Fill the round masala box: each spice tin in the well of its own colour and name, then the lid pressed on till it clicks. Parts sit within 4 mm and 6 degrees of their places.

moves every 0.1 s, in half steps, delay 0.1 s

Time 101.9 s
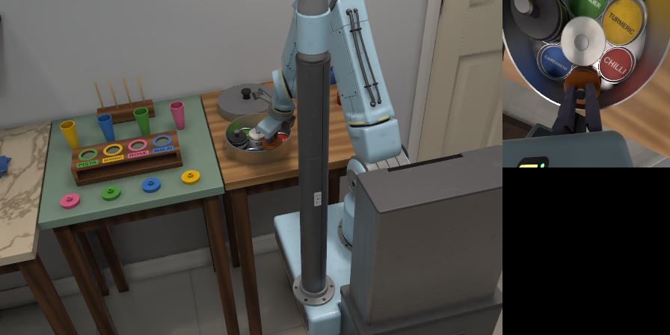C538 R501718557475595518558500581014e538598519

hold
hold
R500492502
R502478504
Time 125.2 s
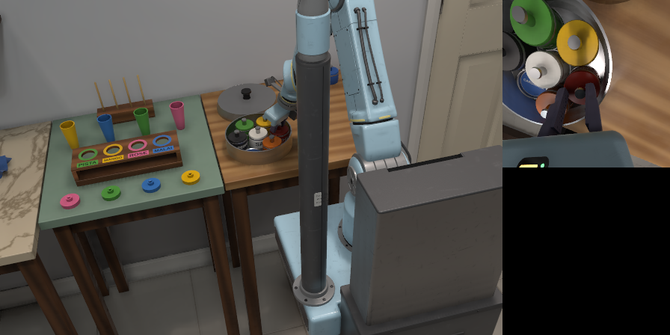C538 R507718572473593525567500574027e545600526

R506468506
R513452517502502500500
R522448533502506502500
R538464559502510502500
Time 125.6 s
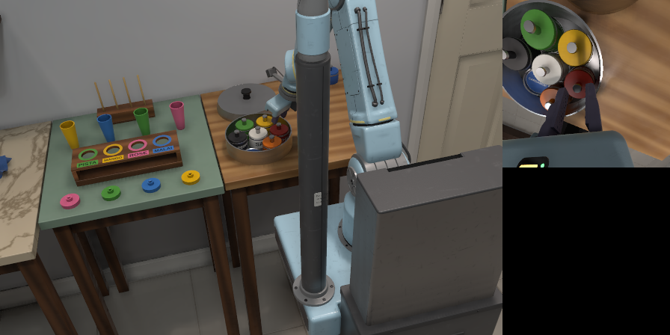C538 R508710575473593526568500573027e544597520

R553488582502512502500
R560500594504516502500
R562500594504518502500e527524544
R562500594504518502500
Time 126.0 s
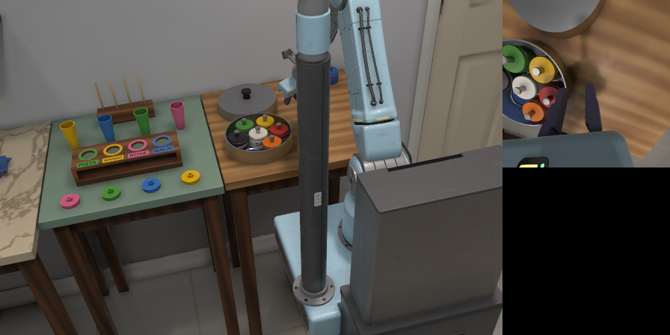C538 R520707592474592530575500566027e548599524

R562502594504520502500
R560500592506520502500
R560500594506520502500
R562500594506518502500
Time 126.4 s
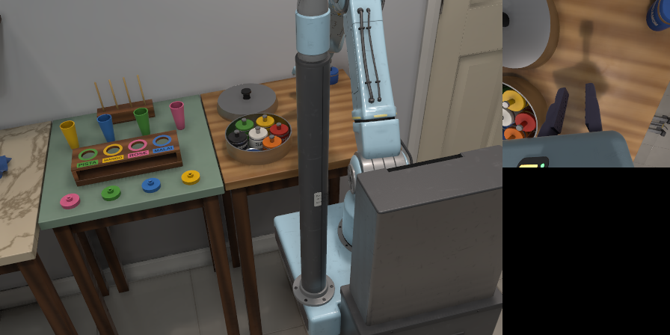C538 R533707613477590537584500554027e552605533

R562500596506518502500
R560500594504518502500
R560500594504516502500
R556502590504512502500
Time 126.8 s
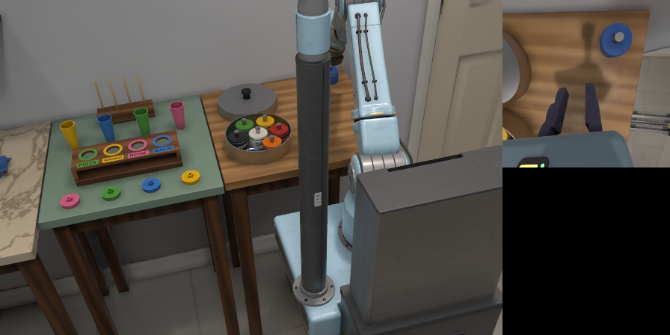C538 R547707634480589542591500542027e555615544

R553504582504508500500
R536514558502504500500
R520520533e519534523
R507512512
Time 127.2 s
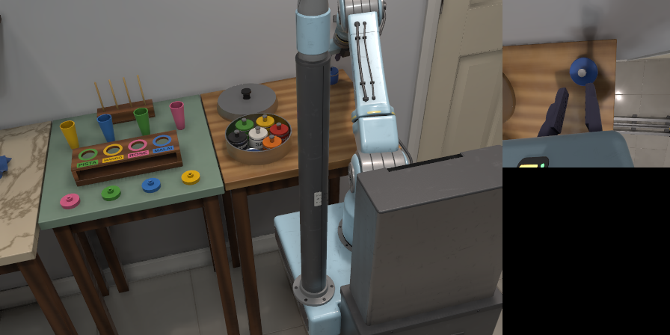C538 R556709649482588544593500537027e558627554

hold
R498500500
hold
R500502500
R498510504
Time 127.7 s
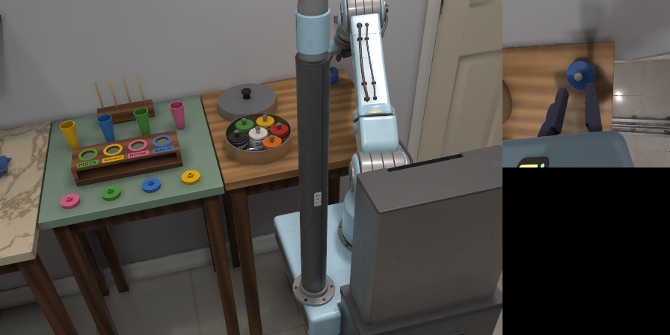C538 R557710650482588545593500537027e559629555

R495520510
R491528513
R491528513
R491526511
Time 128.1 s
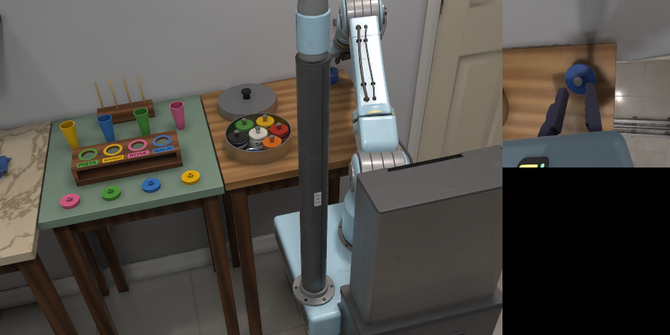C538 R556714652482588544593500537027e559632557

R491520509
R492512505
R496508502
R498504500
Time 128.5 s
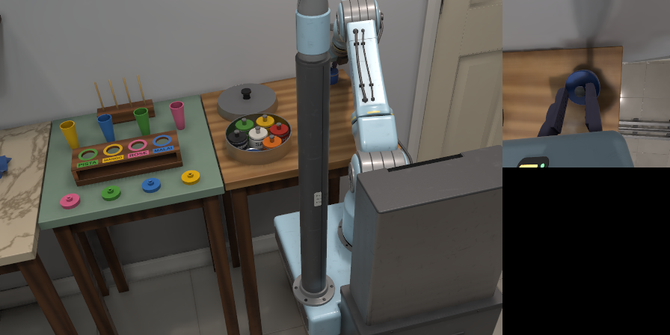C538 R554718654482588544593500537027e558636559

hold
hold
R500500500500500500472
hold
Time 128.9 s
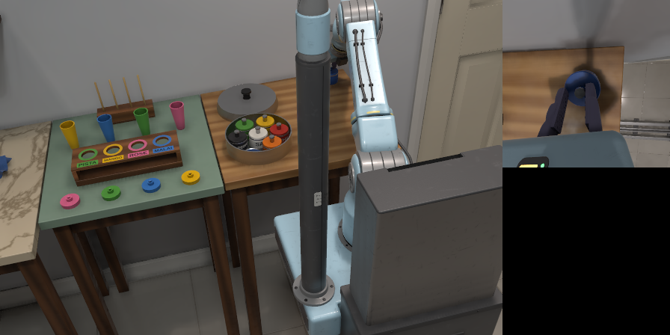C538 R554719654482588545593500537027e558636559

hold
hold
hold
hold
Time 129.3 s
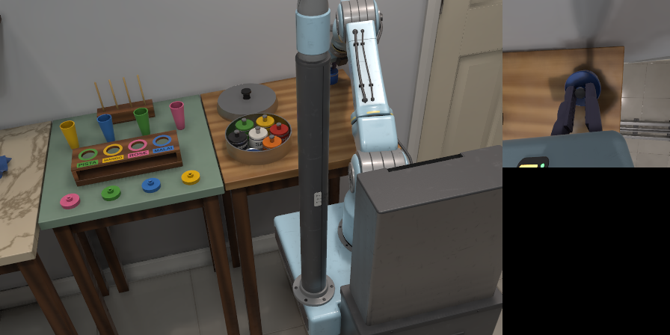C538 R554719654482588545593500537015e558636559

R500498500
R500488500
R498472498
R489450483
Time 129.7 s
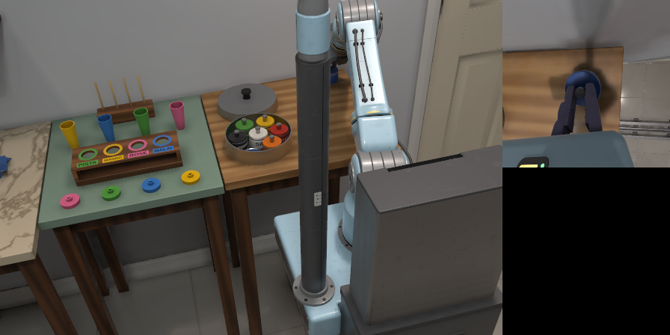C538 R554717654482588545593500537014e558636559

R478432467
R465432450500498500500
R454442433500494500500
R445458422500488500500
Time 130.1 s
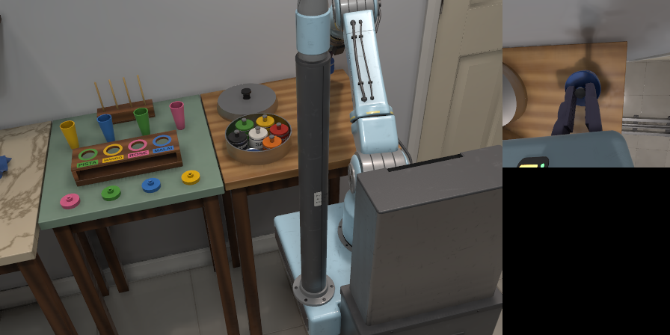C538 R548704645481588545592500538014e554624552

R441468418500486500500
R441478416498484500500
R439484414498482500500
R441490416500480500500
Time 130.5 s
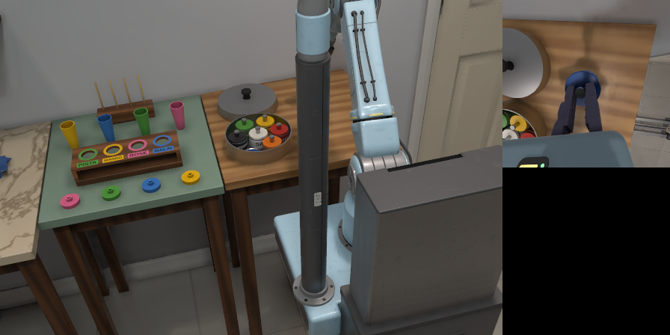C538 R535697627477588542587500549014e551610539

R437492414500478500500e505462452
R437494414498478500500
R439496412498476500500
R439498414500476500500
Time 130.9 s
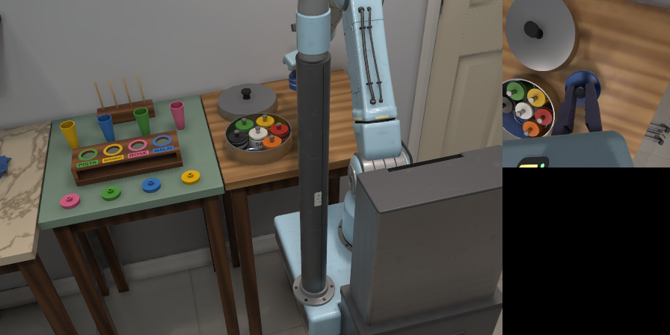C538 R522696608471588538578499562014e551601528

R439500414500478502500
R439502414498478502500
R439502416498478500500
R437504414500478500500
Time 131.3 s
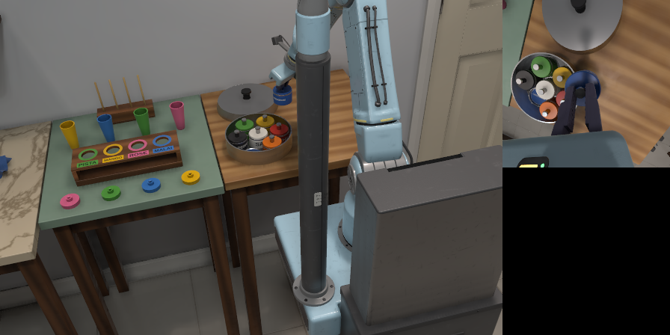C538 R509696589464588532566500575014e551596519

R439504414500480500500
R441508414500482500500
R439510414500482500500
R443514418498486500500
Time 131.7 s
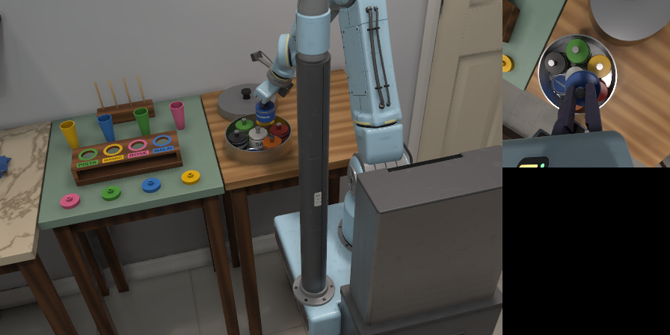C538 R496698570460588527555499584014e548593512

R447518424498488500500
R461522445
R478524469
R491516485
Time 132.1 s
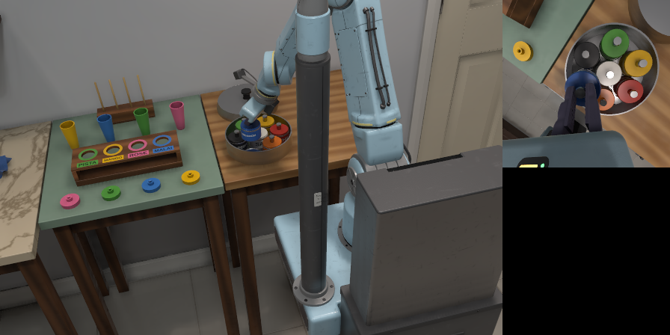C538 R486702556459588523549500587014e544592510

hold
hold
hold
R502514500
R502528500
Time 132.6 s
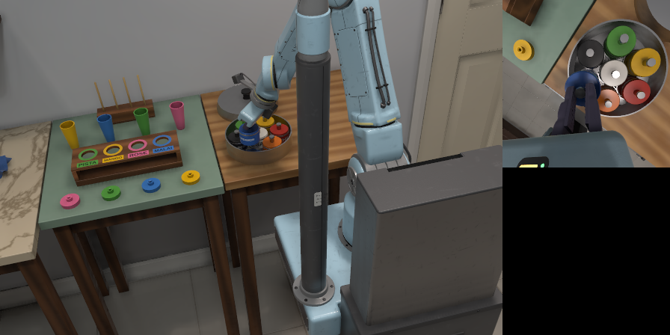C538 R485703555459588523549500587014e544593512

R502542502
R500550498
R500546498
R500536500
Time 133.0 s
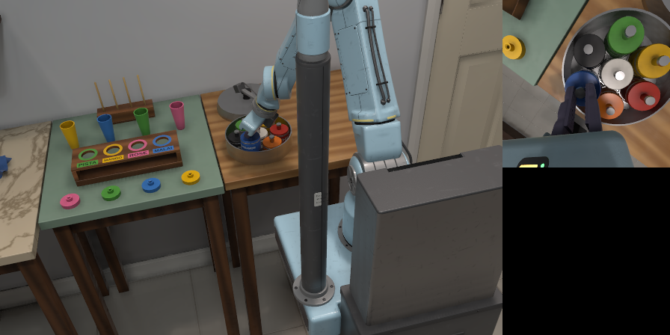C538 R485710555459588523549500587014e545598523

R500522500
R500514500
hold
hold
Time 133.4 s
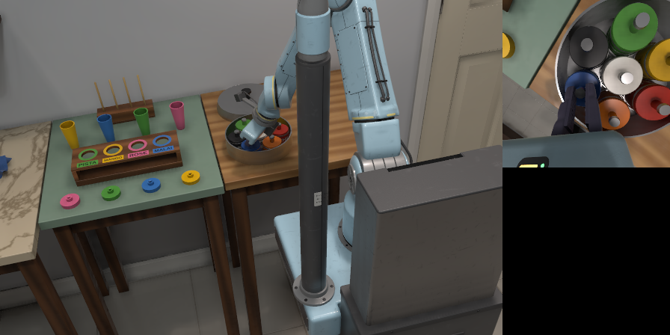C538 R485718555459588523549500587014e546603530

R500500500
hold
R500500500500498500513
hold
hold
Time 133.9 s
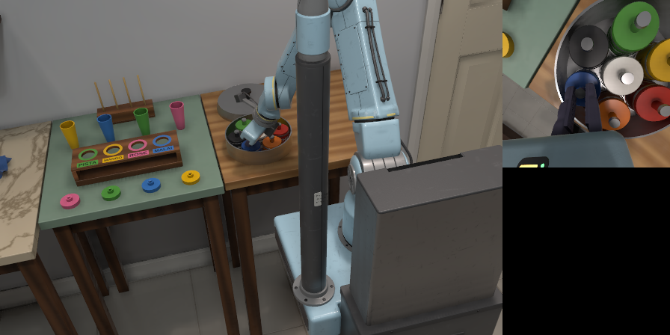C538 R485718555458588523548500588015e546603530

hold
R500498500
R502488502
R504474506
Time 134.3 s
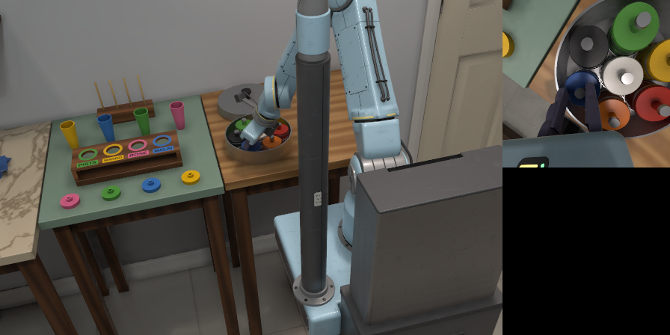C538 R485717555458588523548500588028e546603530

R503456514500502500500
R502444528500506500520
R501452554500506498500
R501472582498508498500e463498484
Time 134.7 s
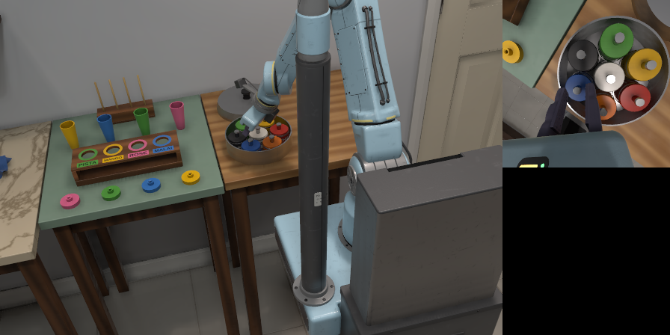C538 R486707559459588524550500587031e545597520

R502488598496510498500e463514514
R504498598498512496500e464522528
R504500600498512496500
R504502600498512496500
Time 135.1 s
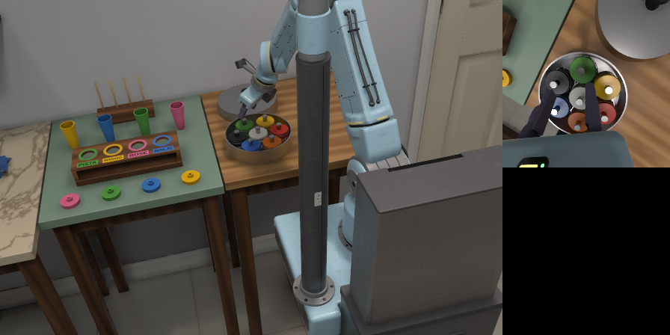C538 R486705580463589525556500583048e537599520

R503500602498512496500
R502500600498512496500
R502500600498512496500
R504502600498510498500
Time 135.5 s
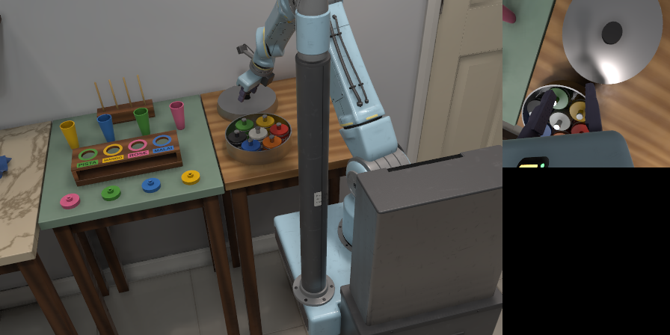C538 R487705602468591526564500577048e529607529

R502510592498508498500
R503516582500506498500
R501522552
R500522526
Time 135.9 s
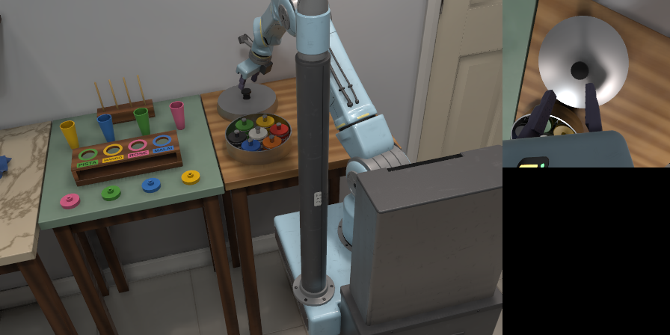C538 R487707621471592527568500574048e524618539

R499514508
hold
hold
hold
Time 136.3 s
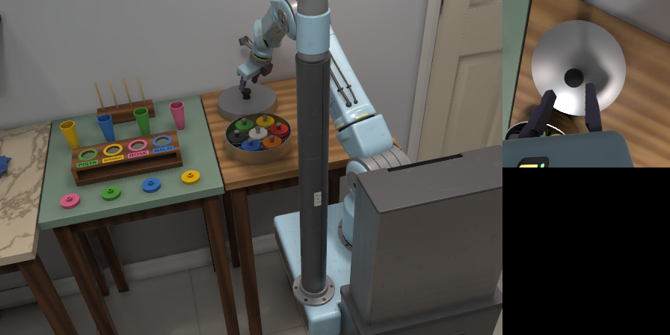C538 R487710623471592527568500574048e523622542

R496512504500502500500
R494524506
R489536509
R487540509
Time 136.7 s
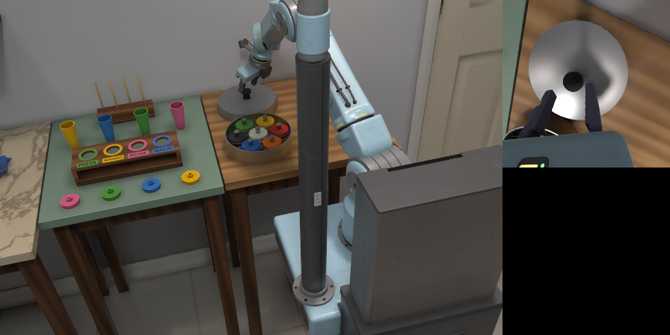C538 R486713624471592527568500573048e522624543

R488534507
R488526503e495520512
R492516501500502500500e497512508
R496512500
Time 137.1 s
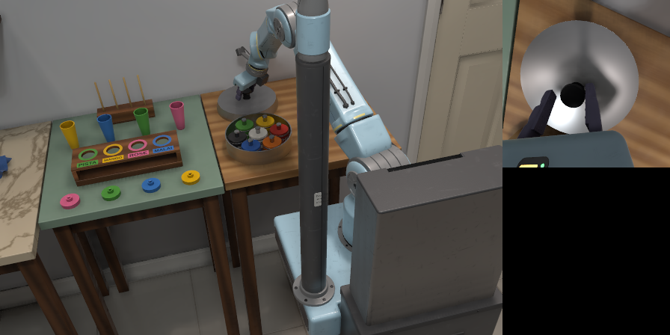C538 R484720625471592527568500573048e520629547

hold
hold
hold
R498500500500500500460
R498500500500500500460
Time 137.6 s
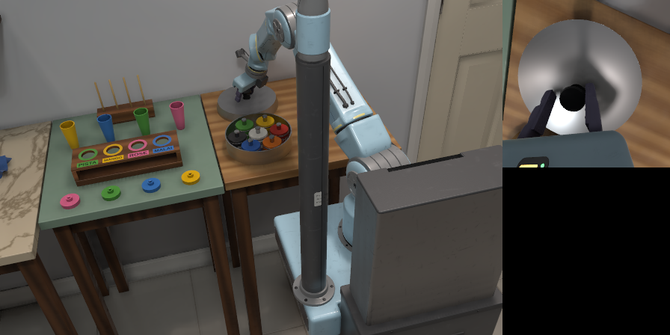C538 R483721625471592527569500572048e520630547

R500500500500500500460
R500500500500500500466
hold
hold
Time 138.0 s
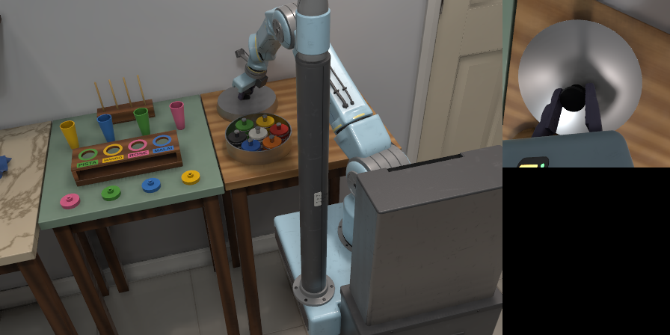C538 R483721625471592527569500572033e520630547

R502492500
R502480502
R500456500500498500500
R500430494
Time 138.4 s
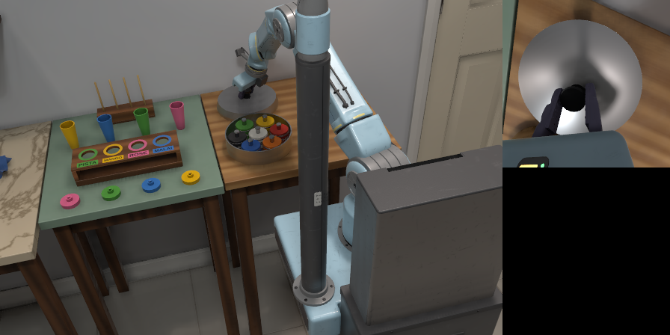C538 R483720625471592527569500572033e520629546

R503416478500498500500
R507422452498496500500
R511442429498494500500
R514468411500492500500
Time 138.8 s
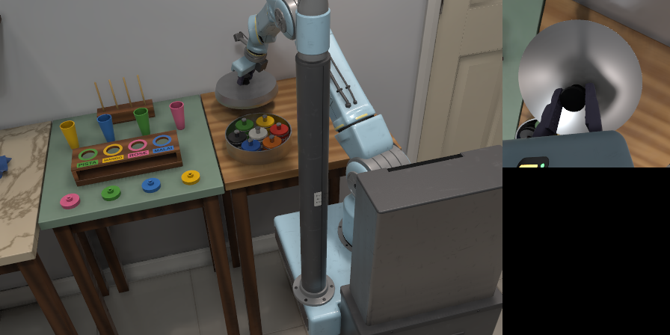C538 R484704620471592526567500574033e522619539

R514488403500492500500
R514496401498492500500
R515500397498492500500e533452448
R517502397500492500500
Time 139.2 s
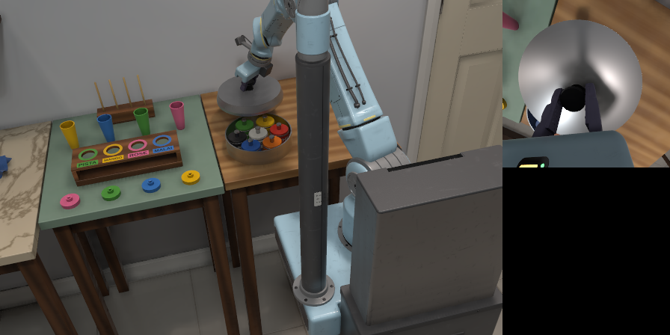C538 R487700600469592525563500578033e527605526

R516504403498492500500
R514506407498494500500
R511508427498496500500
R507510450
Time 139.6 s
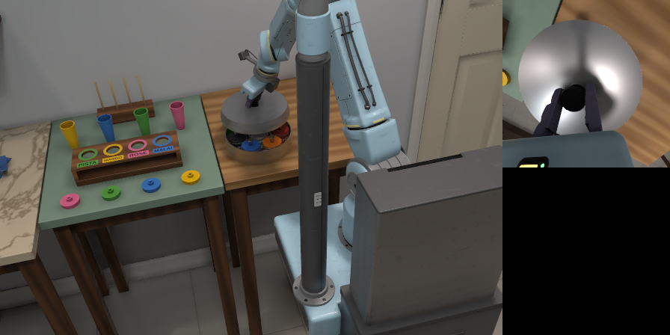C538 R490701578468592523558500581033e534597515

R506510476
hold
hold
hold
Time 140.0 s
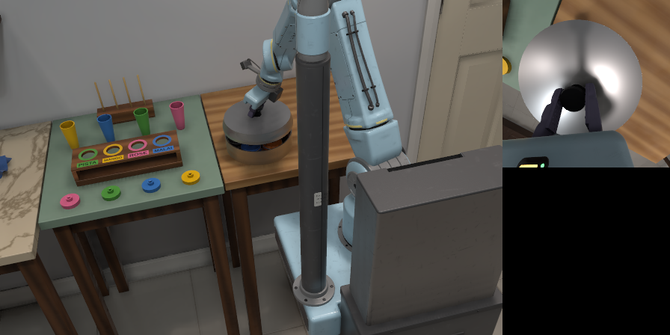C538 R492702571468592522557500582033e535595513

hold
R498506498
R498514498502500500500
R500520498
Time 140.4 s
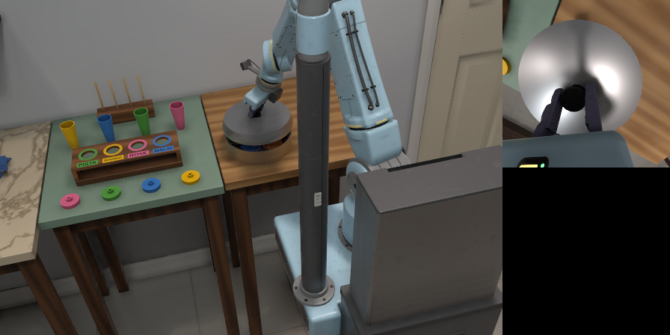C538 R491703571468592522557500582033e535595513

R500522498
R500522498
R500522500
R500518500500500502500
